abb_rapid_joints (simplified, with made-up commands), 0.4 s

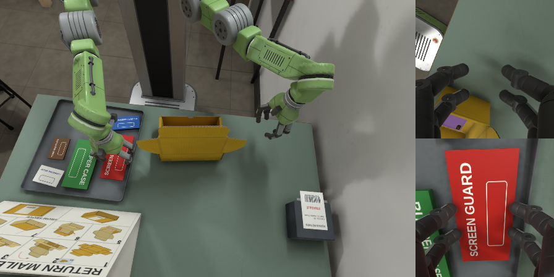R joints -19 9 68 21 40 -118 -28, 563 -26 21, 2 1 -100, 4 100 1, 64, tips 19 -42 147, 18 38 146, -18 38 146, -18 -39 146. L joints 41 1 89 19 126 150 -69, 442 473 123, 2 -14 -99, 86 51 -6, 39, tips 18 28 147, 18 -28 147, -18 -28 147, -18 28 146. Torso joints 672. Base. Camera 825 229 808, -41 6 -91, -7 99 10
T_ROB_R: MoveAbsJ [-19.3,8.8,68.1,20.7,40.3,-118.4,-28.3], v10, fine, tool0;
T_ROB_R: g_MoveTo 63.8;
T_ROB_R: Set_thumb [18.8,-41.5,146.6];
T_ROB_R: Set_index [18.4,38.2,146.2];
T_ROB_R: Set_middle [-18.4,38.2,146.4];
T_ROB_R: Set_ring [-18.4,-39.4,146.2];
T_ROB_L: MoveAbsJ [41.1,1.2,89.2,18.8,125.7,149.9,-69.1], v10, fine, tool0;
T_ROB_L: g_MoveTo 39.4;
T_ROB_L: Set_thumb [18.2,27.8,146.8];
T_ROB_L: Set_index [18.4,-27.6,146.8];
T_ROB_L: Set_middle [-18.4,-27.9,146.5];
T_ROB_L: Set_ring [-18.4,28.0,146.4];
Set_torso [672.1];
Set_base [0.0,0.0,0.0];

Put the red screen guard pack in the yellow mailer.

T_ROB_R: MoveAbsJ [-19.1,8.6,68.0,20.7,40.0,-118.5,-28.6], v10, fine, tool0;
T_ROB_R: g_MoveTo 43.7;
T_ROB_R: Set_thumb [18.8,-27.6,144.8];
T_ROB_R: Set_index [18.4,16.6,142.3];
T_ROB_R: Set_middle [-18.4,16.6,142.5];
T_ROB_R: Set_ring [-18.4,-18.7,142.5];
T_ROB_L: MoveAbsJ [41.1,1.2,89.3,18.8,125.7,150.0,-69.1], v10, fine, tool0;
T_ROB_L: g_MoveTo 40.0;
T_ROB_L: Set_thumb [18.2,27.7,147.0];
T_ROB_L: Set_index [18.4,-28.2,147.1];
T_ROB_L: Set_middle [-18.4,-27.8,146.6];
T_ROB_L: Set_ring [-18.4,28.0,146.3];
Set_base [0.1,-0.1,0.0];
